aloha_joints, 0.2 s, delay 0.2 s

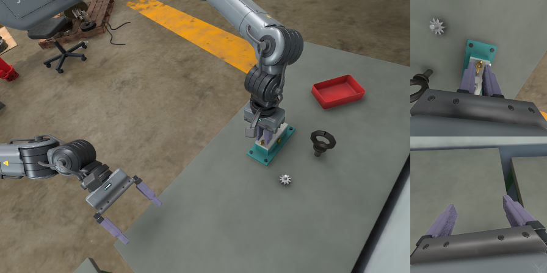R joints 12 50 -52 110 13 -49 -132, 524 -244 954, 79 0 -62, 10 -99 12, 94. L joints 62 6 -65 28 -72 -31 -167, 603 145 892, 0 0 -100, -100 -4 0, 19. Torso joints 561. Base. Camera 818 -193 1456, -51 34 -79, 73 65 -20
[1.084, 0.102, -1.129, 0.488, -1.265, -0.540, -2.910, 0.20, 0.214, 0.864, -0.916, 1.917, 0.226, -0.863, -2.311, 1.00, 0.561, 0.000, 0.000, 0.000]

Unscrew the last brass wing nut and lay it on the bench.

[1.038, 0.067, -0.974, 0.407, -1.200, -0.670, -2.568, 0.10, 0.214, 0.864, -0.916, 1.917, 0.227, -0.863, -2.312, 1.00, 0.561, 0.000, 0.000, 0.000]
